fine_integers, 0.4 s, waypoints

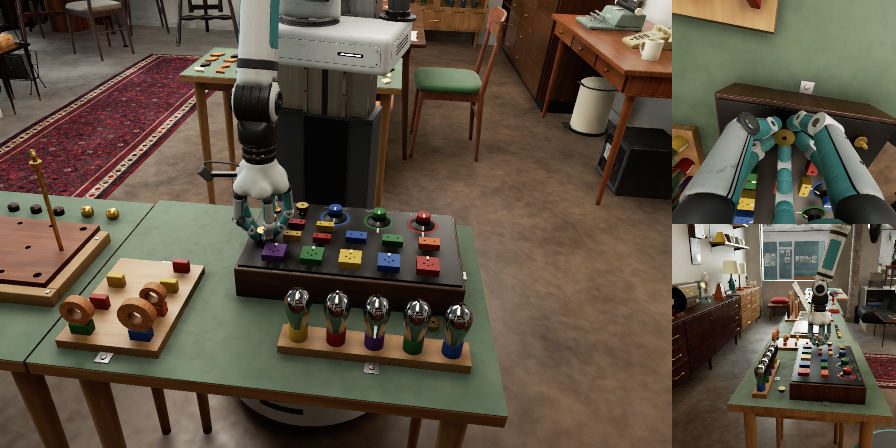R 489 61 92, 0 0 -100, -82 57 0, 22, tips 0 -18 147, 18 -6 148, 12 15 148, -11 16 147, -17 -5 148. Base. Camera 1265 424 633, -82 -23 -53, -29 96 3
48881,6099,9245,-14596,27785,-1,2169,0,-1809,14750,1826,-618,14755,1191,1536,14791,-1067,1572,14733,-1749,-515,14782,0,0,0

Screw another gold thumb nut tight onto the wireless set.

48822,6066,9198,-1968,31333,-34,410,0,-128,13606,-659,296,13030,-461,-598,13055,294,-433,13096,627,163,13109,35,22,1
